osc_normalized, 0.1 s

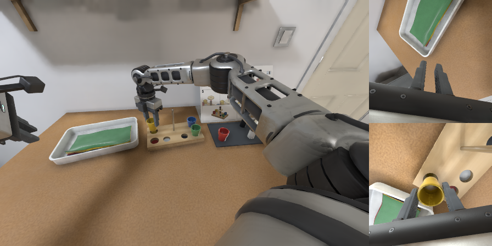R 570 -192 87, 0 0 -100, -92 -39 0, 47. L 522 135 221, 50 0 -87, -87 0 -50, 18. Base. Head -35 38. Camera 111 -50 432, 64 -46 -61, -58 -81 0

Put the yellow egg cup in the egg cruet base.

[0.001, 0.000, -0.009, 0.000, 0.000, 0.000, 0.20, 0.000, 0.000, 0.000, 0.000, 0.000, 0.000, 0.67, 0.000, 0.000, 0.000, 0.000, 0.000]
